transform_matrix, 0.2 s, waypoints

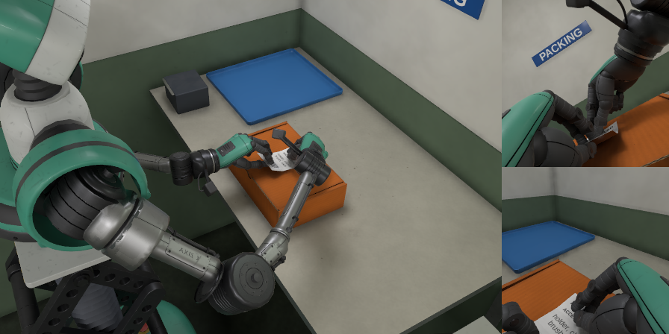R 548 0 102, -10 63 -77, 89 41 21, 0, tips 15 41 124, 24 50 126, 6 48 123, -10 42 60, -22 40 55. L 471 1 108, 75 -11 -65, -66 -5 -75, 0, tips 15 -43 123, 23 -53 125, 6 -54 124, -10 -43 56, -22 -42 51. Base. Camera -5 -806 957, 35 65 -68, 88 -48 -1
right matrix: -0.450 0.887 -0.104 0.548 0.662 0.409 0.628 0.000 0.600 0.214 -0.771 0.102; gripper: 0.000; thumb: 0.015 0.041 0.124; index: 0.024 0.050 0.126; middle: 0.006 0.048 0.123; ring: -0.010 0.042 0.060; little: -0.022 0.040 0.055
left matrix: -0.050 -0.662 0.748 0.471 -0.993 -0.050 -0.110 0.001 0.110 -0.748 -0.655 0.108; gripper: 0.000; thumb: 0.015 -0.043 0.123; index: 0.023 -0.053 0.125; middle: 0.006 -0.054 0.124; ring: -0.010 -0.043 0.056; little: -0.022 -0.042 0.051
base: 0.000 0.000 0.000

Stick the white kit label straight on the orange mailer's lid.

right matrix: -0.444 0.889 -0.116 0.546 0.666 0.413 0.620 0.000 0.599 0.198 -0.776 0.090; thumb: 0.014 0.044 0.123; index: 0.023 0.049 0.124; middle: 0.006 0.049 0.124; ring: -0.010 0.041 0.060; little: -0.020 0.040 0.055
left matrix: -0.049 -0.664 0.746 0.475 -0.993 -0.050 -0.110 0.001 0.111 -0.746 -0.656 0.114; thumb: 0.015 -0.041 0.124; index: 0.023 -0.055 0.125; middle: 0.006 -0.056 0.124; little: -0.021 -0.040 0.052
base: 0.000 0.000 -0.001
